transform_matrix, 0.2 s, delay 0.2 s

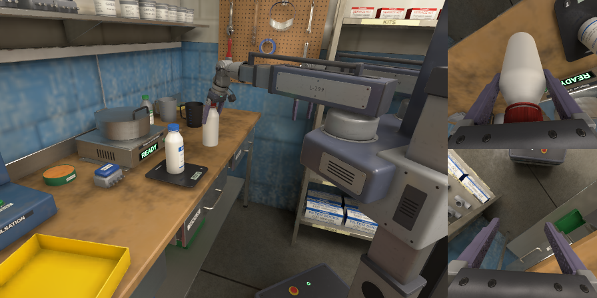R 519 -100 186, 0 0 -100, 0 100 0, 80. L 602 350 197, 29 12 -95, -38 92 0, 71. Camera -390 779 558, 81 -41 -42, -43 -90 4
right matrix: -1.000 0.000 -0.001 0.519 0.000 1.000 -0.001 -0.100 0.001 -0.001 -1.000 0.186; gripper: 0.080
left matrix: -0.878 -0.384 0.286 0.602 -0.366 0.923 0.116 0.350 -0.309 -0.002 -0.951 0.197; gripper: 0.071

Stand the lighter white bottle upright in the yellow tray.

right matrix: -1.000 0.000 0.000 0.519 0.000 1.000 -0.001 -0.100 0.000 -0.001 -1.000 0.186
left matrix: -0.812 -0.521 0.262 0.511 -0.495 0.854 0.161 0.413 -0.307 0.001 -0.952 0.197; gripper: 0.061
